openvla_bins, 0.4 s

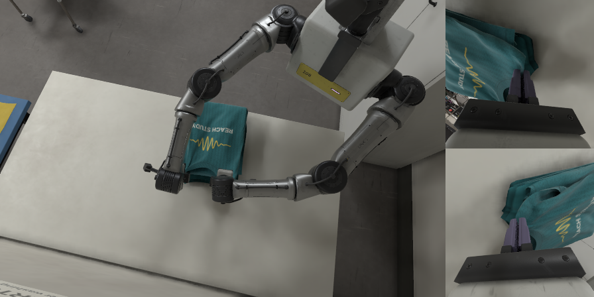R -163 93 1053, 3 -6 100, 14 -99 -6, 3. L 6 118 1051, 3 -6 100, -14 99 6, 3. Base. Camera 1138, 3 -34 -94

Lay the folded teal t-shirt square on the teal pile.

128 134 133 127 127 128 0 127 134 133 127 127 129 10 128 128 128
